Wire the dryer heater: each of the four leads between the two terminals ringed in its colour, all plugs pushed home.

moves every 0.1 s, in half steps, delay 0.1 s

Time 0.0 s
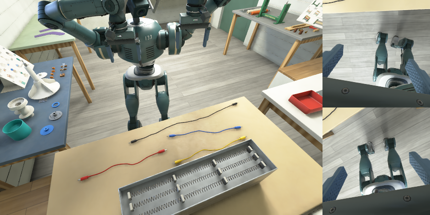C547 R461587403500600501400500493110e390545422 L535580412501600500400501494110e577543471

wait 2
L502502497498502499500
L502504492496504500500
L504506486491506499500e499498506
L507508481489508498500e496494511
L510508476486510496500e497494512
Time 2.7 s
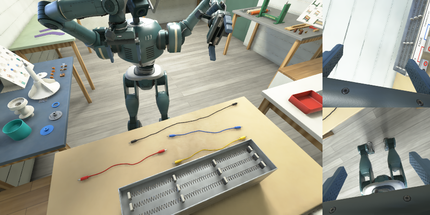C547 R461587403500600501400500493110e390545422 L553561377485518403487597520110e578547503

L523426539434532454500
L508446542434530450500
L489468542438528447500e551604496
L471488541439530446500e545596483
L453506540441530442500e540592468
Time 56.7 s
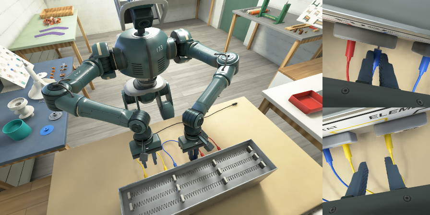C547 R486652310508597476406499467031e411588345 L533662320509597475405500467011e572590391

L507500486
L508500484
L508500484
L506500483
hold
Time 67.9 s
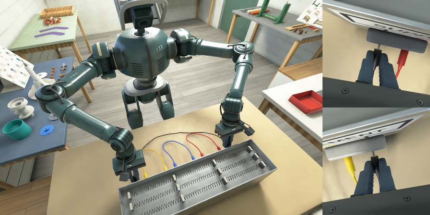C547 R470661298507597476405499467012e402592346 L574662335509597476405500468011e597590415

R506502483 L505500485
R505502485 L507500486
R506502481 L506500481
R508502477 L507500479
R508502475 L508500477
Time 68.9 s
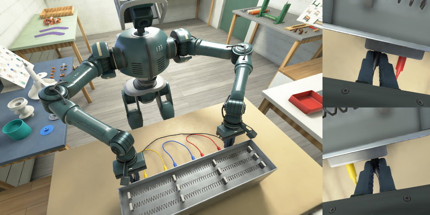C547 R471661296506597477405499467012e405592345 L575662332509597477405501468011e596591412

R499502504 L499500504
L499500504
R499500504
L499500504
hold
hold
R499498502500500500500 L499498502500500500500
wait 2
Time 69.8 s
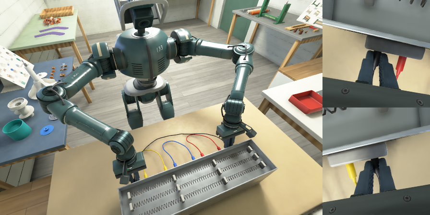C547 R471661296508597475406499467012e403592346 L575662332509596475405500468011e597590414

hold
R500498500 L500498500
hold
hold
hold
R499500502500500500510 L499500502500500500511
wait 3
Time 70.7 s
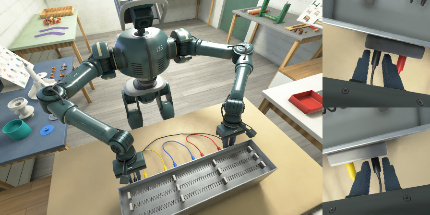C547 R471661296507597476406499467022e404592346 L575662333509597475405500468022e597591414

R500496500500500500518 L500498500500500500518
R499486504 L498486506
R495474513500500500530 L495472513500500500529
R490456528 L491456526
R485442544 L485444544
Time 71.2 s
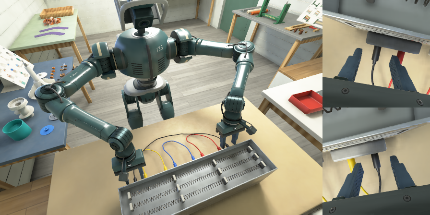C547 R471658298507597476406499467053e402591346 L574658334509596475405500468053e597589415

R479434561 L479434562
R473436573 L474432576
R471436579 L473434579
R473440578 L471438577
R478452564 L479450562e510480539
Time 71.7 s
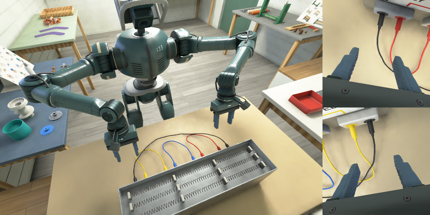C547 R465641316508597475406499467060e391584352 L568641352509596475405500468060e603582427

R484466545 L485466544e505484527
R492482523 L492484523e502490513
hold
L500500500
hold
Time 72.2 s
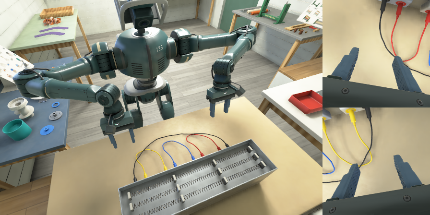C547 R462635324507597476406499467060e385581356 L565635360509596475405500468060e605579434

hold
hold
hold
hold
hold
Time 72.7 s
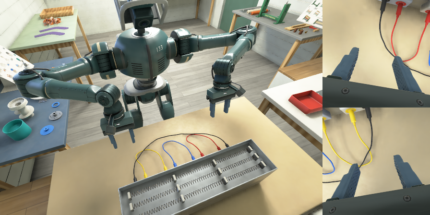C547 R462635324507597476406499467060e385581356 L565635360509596475405500468060e604579434

hold
hold
hold
hold
hold
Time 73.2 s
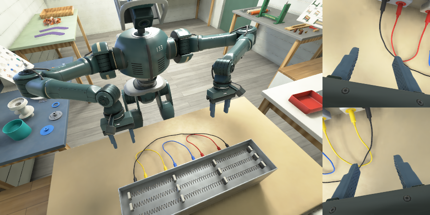C547 R462635324507597476406499467060e385581356 L565635360509596475405500468060e604579434

done
